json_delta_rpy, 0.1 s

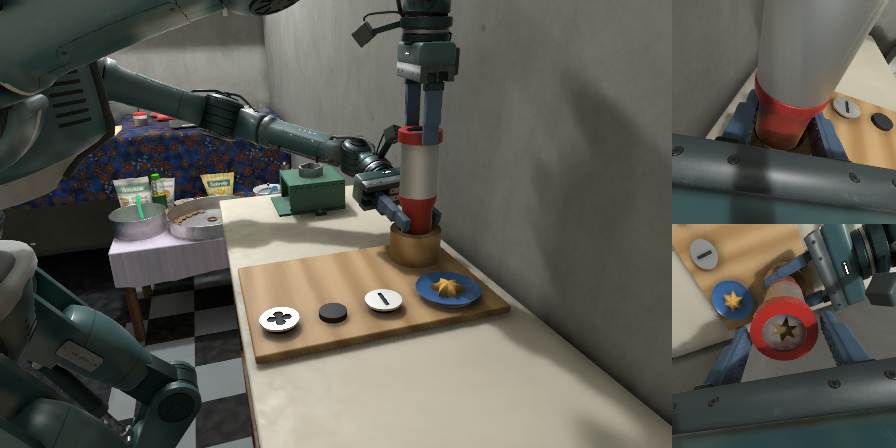R 586 -114 217, -1 0 -100, 16 99 0, 72. L 587 -119 81, 13 -96 -25, -99 -14 0, 47. Base. Camera 265 -712 352, 28 88 -39, 95 -31 -3

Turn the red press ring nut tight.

{"right": {"position": {"x": 0.0, "y": 0.0, "z": -0.4}, "rotation": {"roll": 0.0, "pitch": 0.0, "yaw": 9.7}}, "left": {"grip": 0.35}}
